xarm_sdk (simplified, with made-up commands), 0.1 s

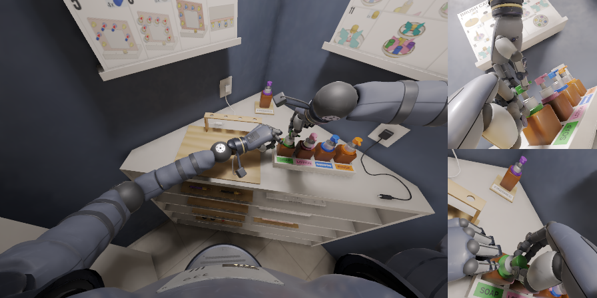R 482 -254 1017, -1 0 -100, 94 -33 -1, 12, tips 15 34 124, 23 61 126, 4 60 125, -10 43 56, -22 42 51. L 480 -222 972, 18 -83 -52, -21 49 -85, 0, tips 21 -44 80, 17 -50 125, 6 -44 74, -10 -41 66, -22 -39 60. Camera 124 0 1393, 62 -3 -78, -4 -100 0
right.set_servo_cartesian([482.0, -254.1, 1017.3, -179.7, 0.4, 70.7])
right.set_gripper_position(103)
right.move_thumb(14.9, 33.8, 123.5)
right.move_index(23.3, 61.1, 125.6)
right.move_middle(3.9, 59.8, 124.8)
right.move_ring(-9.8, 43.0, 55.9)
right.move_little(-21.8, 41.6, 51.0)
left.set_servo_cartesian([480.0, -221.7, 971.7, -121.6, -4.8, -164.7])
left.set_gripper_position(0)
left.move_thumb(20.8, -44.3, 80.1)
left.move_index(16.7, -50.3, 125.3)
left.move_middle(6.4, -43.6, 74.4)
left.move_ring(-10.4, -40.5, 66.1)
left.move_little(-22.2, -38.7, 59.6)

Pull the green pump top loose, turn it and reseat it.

right.set_servo_cartesian([485.1, -257.4, 1026.6, -180.2, 0.2, 70.5])
right.set_gripper_position(0)
right.move_thumb(19.3, 68.2, 106.5)
right.move_index(20.2, 41.7, 117.6)
right.move_middle(4.9, 43.8, 116.3)
right.move_ring(-9.9, 43.3, 55.7)
right.move_little(-21.2, 40.8, 51.9)
left.set_servo_cartesian([480.7, -225.8, 950.3, -123.7, -5.2, -164.5])
left.move_thumb(20.8, -44.4, 80.0)
left.move_index(24.7, -19.8, 108.4)
left.move_middle(6.5, -43.4, 74.8)
left.move_ring(-10.0, -40.0, 66.8)
left.move_little(-22.3, -38.6, 59.4)
